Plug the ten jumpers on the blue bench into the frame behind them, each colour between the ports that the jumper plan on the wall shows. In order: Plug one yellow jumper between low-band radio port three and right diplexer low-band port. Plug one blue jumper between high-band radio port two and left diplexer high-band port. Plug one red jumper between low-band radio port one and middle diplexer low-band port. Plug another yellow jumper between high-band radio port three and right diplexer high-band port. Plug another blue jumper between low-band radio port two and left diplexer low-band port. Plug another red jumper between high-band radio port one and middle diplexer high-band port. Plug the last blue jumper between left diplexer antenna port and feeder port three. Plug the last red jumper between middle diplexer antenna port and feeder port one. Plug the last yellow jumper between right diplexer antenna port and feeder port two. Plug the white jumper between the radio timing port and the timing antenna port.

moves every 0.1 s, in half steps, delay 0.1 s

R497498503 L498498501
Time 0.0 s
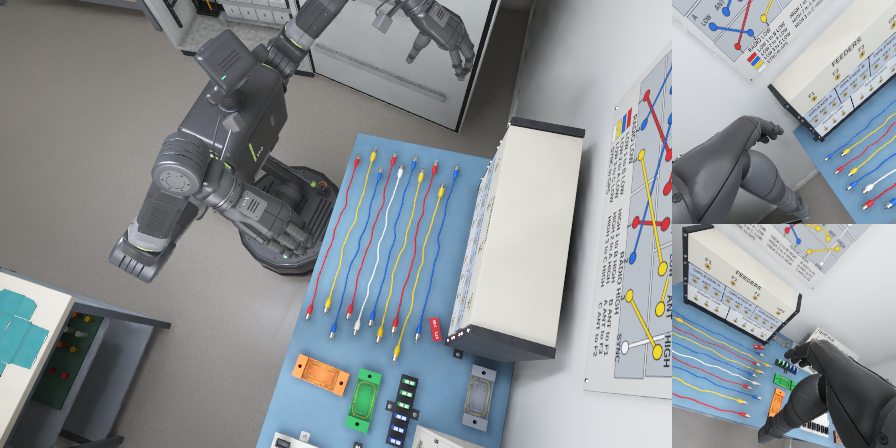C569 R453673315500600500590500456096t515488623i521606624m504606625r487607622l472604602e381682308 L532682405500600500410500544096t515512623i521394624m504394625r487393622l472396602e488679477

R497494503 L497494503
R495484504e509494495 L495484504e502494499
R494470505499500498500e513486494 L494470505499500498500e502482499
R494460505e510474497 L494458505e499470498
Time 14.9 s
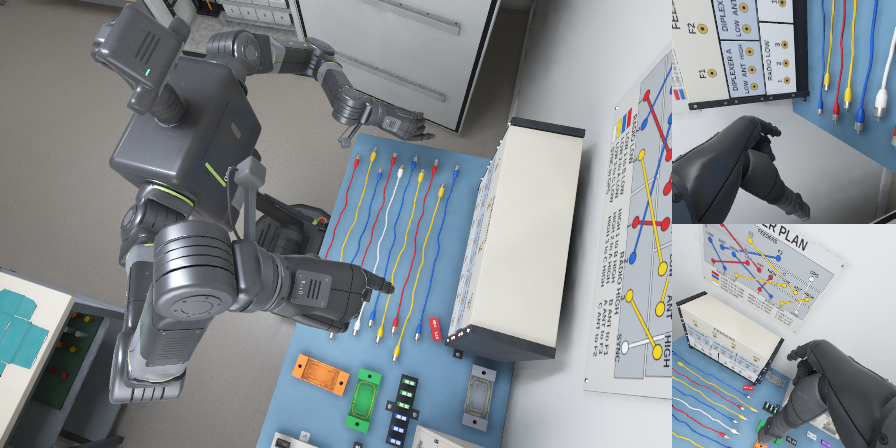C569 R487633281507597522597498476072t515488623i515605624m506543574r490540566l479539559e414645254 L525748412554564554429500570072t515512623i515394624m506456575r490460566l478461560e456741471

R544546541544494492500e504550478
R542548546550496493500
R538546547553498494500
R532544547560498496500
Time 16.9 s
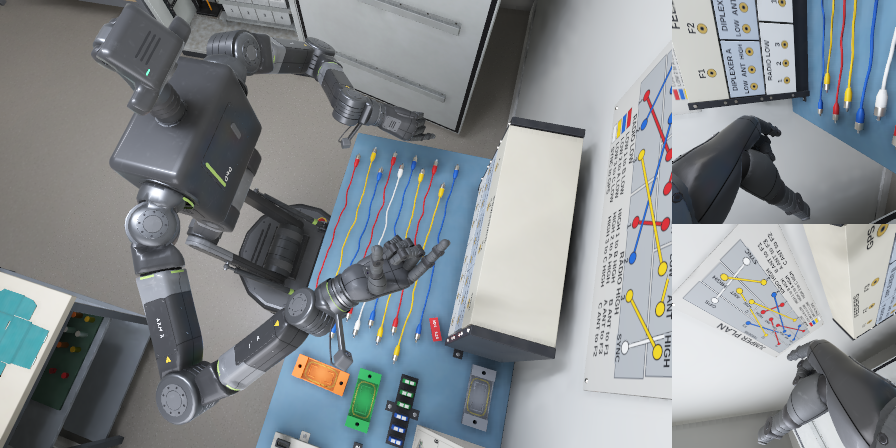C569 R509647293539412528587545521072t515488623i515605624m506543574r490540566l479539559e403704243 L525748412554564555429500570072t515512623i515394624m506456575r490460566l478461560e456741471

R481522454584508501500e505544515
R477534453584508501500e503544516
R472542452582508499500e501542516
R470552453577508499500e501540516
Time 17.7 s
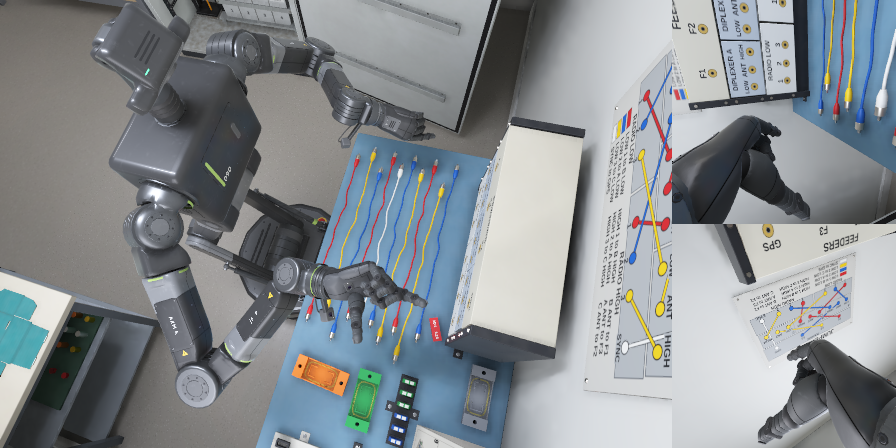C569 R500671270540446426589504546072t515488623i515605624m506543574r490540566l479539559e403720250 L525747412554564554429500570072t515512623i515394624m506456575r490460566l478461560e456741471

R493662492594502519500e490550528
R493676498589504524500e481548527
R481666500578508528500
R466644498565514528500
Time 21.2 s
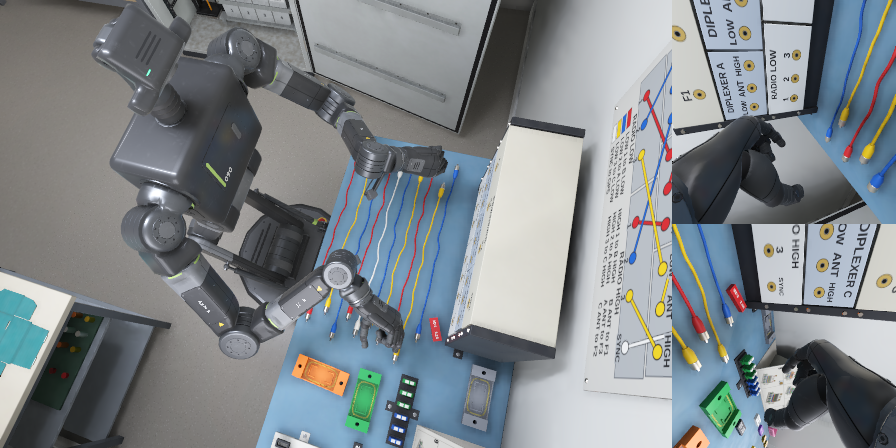C569 R497751265486565425598500482035t515510625i515577626m506543574r490540566l479539559e414745275 L535751385535564568411499546037t515490625i515419625m506456575r490460566l478461560e469747430

R520580498500516500500t500509500i500494500e513510527 L528578476499486498500t500491500i500512500
R516584497497512499500t500510500i500495500e505512522 L527586492500490500500t500491500i500505500
R515570495497508499500t500504500 L525576494500492500500t500490500i500504500
R512546498t501511497i502485496m500500499r500500499l500501499 L518554496t500489498i501513497m500500499r500500499l501500499
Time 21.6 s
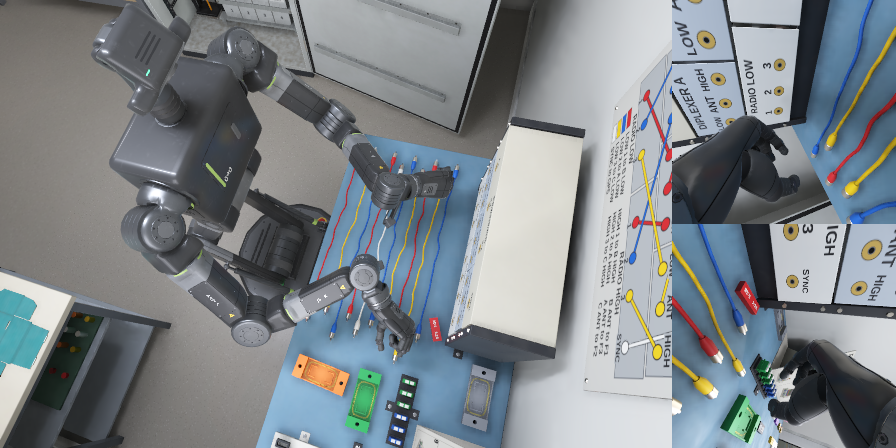C569 R503767264476564427595500468018t515522625i515567626m506543574r490540566l479539559e418747282 L541765378526564572406499534018t515478625i515433626m506456574r490460566l478461560e469747419

R508522499t500502500i500499500m500501500r500500501l500501500 L511532496497500499500t500499500i500502500m500501500
R503506501t500505499i500497499m500501500r500500501 L504512501t500494499i500505499m500500499
Rt501517495i502487494m500500498r500501498l500500499 Lt500501500i499495501m500500501
Rt499501501i499504501m500499500r500501500l500499500 L499498503t500501500r500500501
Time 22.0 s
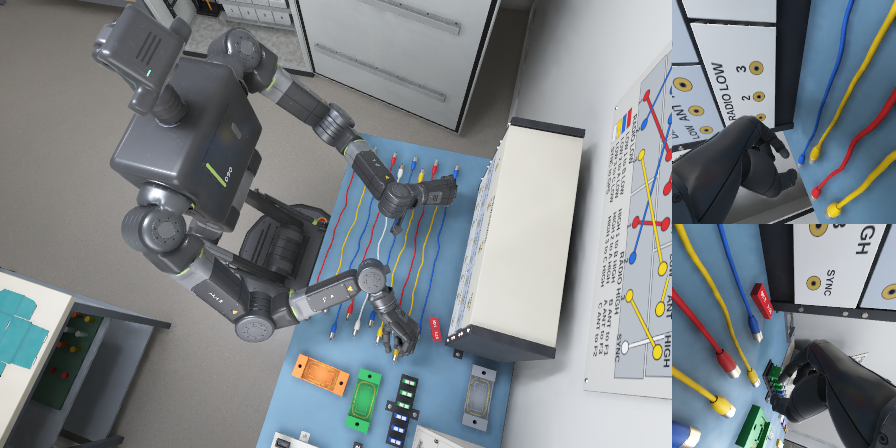C569 R505774263475564427594500467009t516528624i516561625m506544574r490540566l479540559e419748284 L544773377525564572406500533008t515470624i516439625m506457574r490460566l479461559e468748417

Rt499495502r500500501
hold
Lm500500499
hold
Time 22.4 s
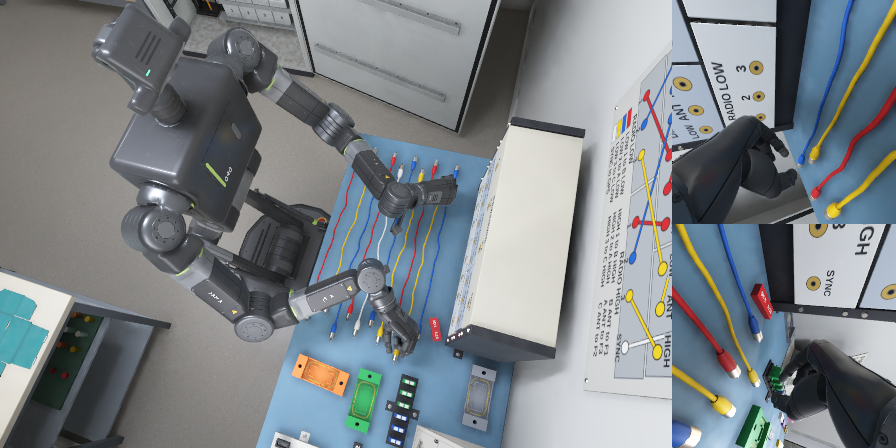C569 R505774263475564427594500467010t515529624i515564626m506543574r490540566l478539559e419748284 L544774377525564572406500533010t515471624i515436625m506456575r490460566l479461559e468748417

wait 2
R497510503 L499510503
R497524505 L497526503
R497536505 L497536503
R499538504 L497538503
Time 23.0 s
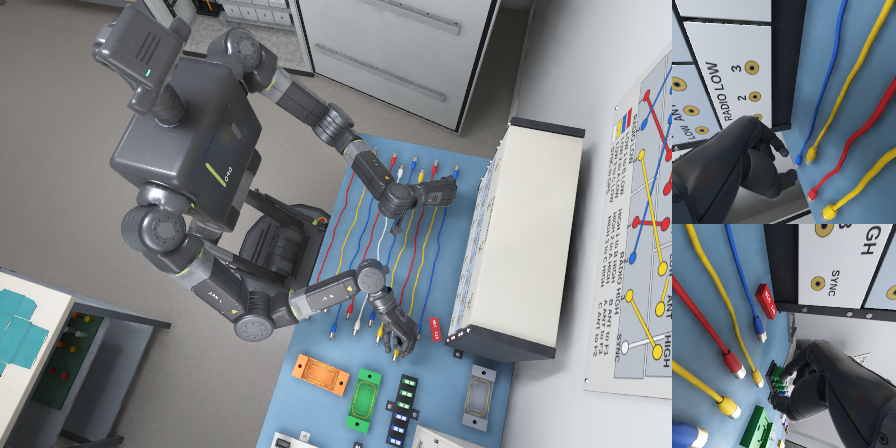C569 R504776264475564427594500467010t515529625i515564626m506543574r490540566l478539559e419749285 L544776377525564572406500533010t515471624i515436625m506456574r490460566l479461559e467748417

R499534503 L498532501e498500501
R499522503 L498524501
R498510501 L499510503
hold
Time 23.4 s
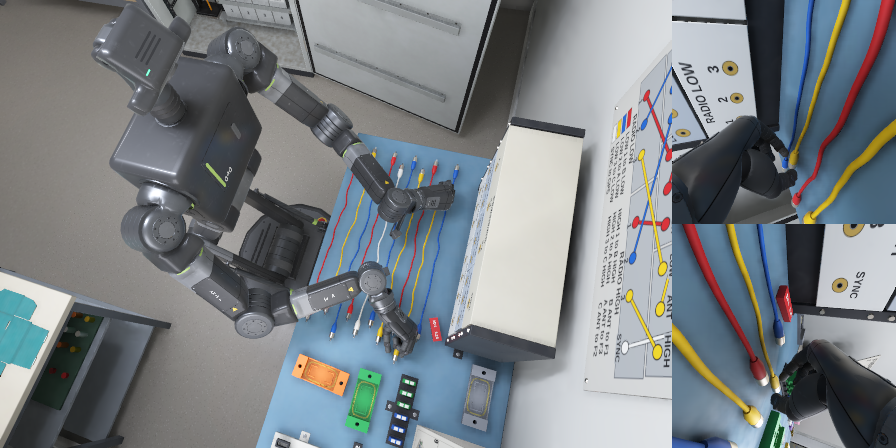C569 R504783264475564427594500467010t515529625i515564626m506543574r490540566l478539559e418750286 L544784377525564572406500533010t515471624i515436625m506456574r490460566l479461559e466749417

hold
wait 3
R499500503 L498500501
L498502501
R499502503 L498504501
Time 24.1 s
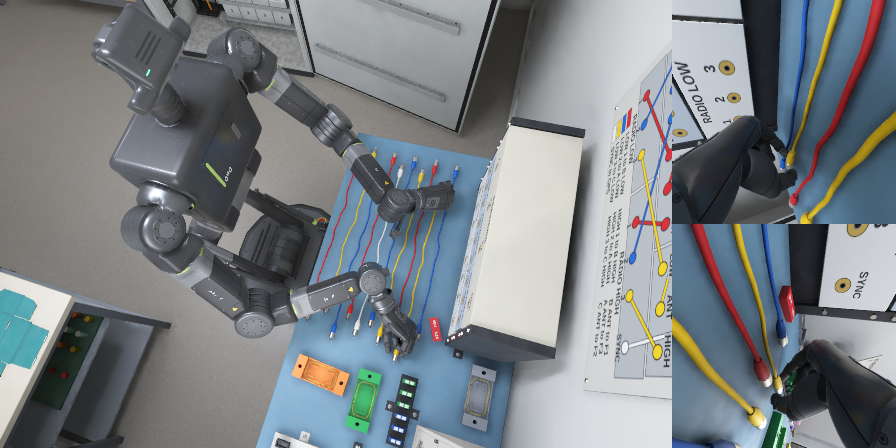C569 R505784264475564427594500467010t515529625i515564626m506543574r490540566l478539559e418750286 L544784377525564572406500533010t515471624i515436625m506456574r490460566l479461559e466749417

R498504501 L499504503
R498504501 L499504503
R498504501 L500504500
R499504503 L500504500
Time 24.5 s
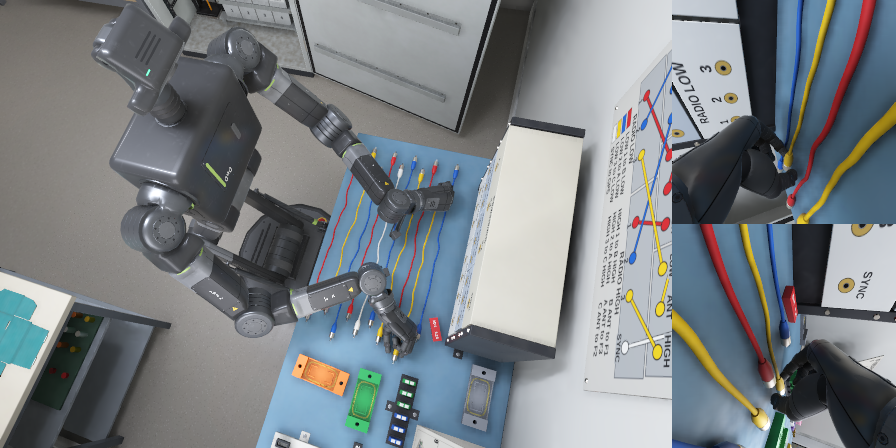C569 R505785264475564427594500467010t515529625i515564626m506543574r490540566l478539559e418750287 L544785377525564572406500533010t515471624i515436625m506456574r490460566l479461559e466749416

R498498501 L498498501
Rt501500500
Ri500501499
hold
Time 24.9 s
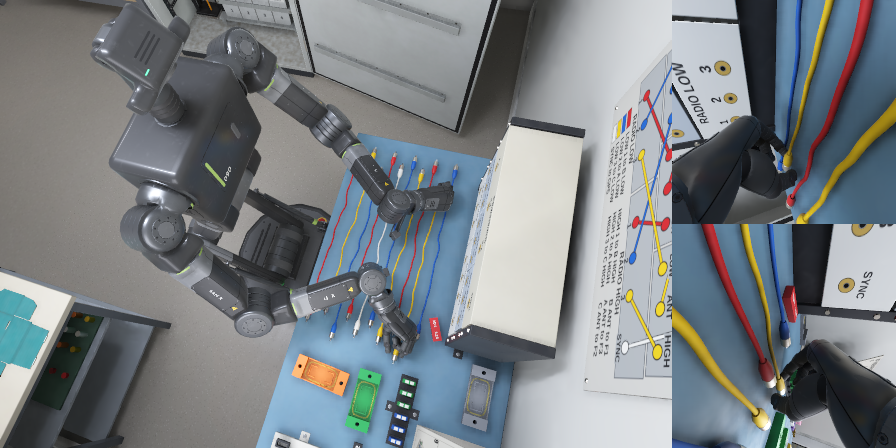C569 R504785264475564427594500467010t515529624i515564626m506543574r490540566l478539559e418750287 L544785377525564572406500533011t515472624i515436625m506456574r490460566l479461559e466749416

hold
Li500499500
Ri500500501
Lt501499501
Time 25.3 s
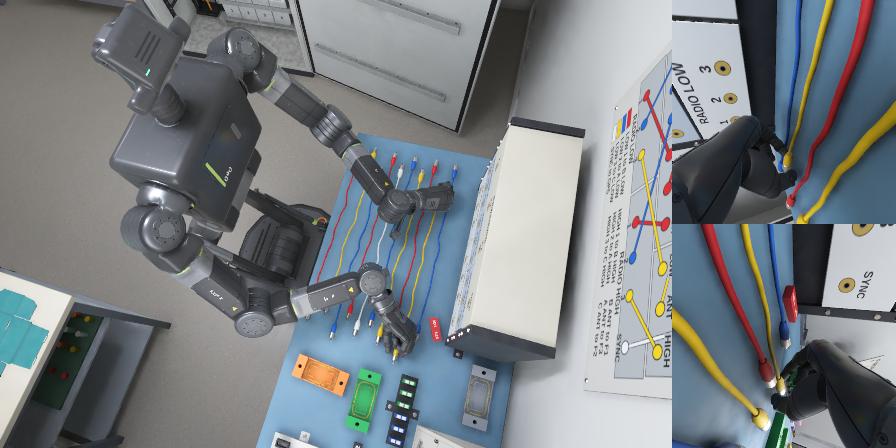C569 R504785264475564427594500467010t515529624i515565625m506543574r490540566l478539559e418750287 L544785377525564572406500533011t515472624i515436625m506456574r490460566l479461559e466749417

R499498503499500496500 L498500501499500496500
R499500503497498490500t501501500i500499500 L498502501497500490500i500499501
R499502503497498490500t500505500i500494500 L498502501497500490500t501494500i500504501
Lt502492499i500505500
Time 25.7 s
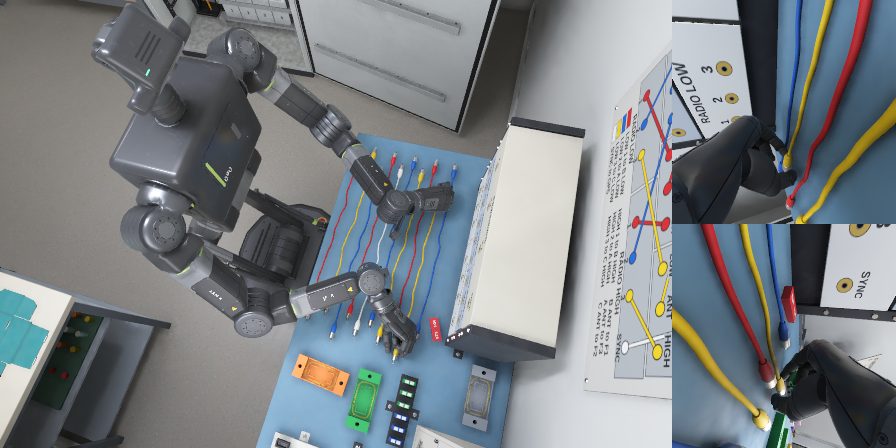C569 R505785264477564427595497468010t514529624i515565626m506543574r490540566l478539559e417751287 L544785377527564572406503533011t513471625i515435625m506456574r490460566l479461559e465749417

Rt502506500i501493500 Lt503492499i501508499
Rt502506500i501493500 Lt502493499i501508499
Rt502506500 Lt502499499i500503499
Rt502505499i501494498r500500499 Lt502495498i501506498r500500499
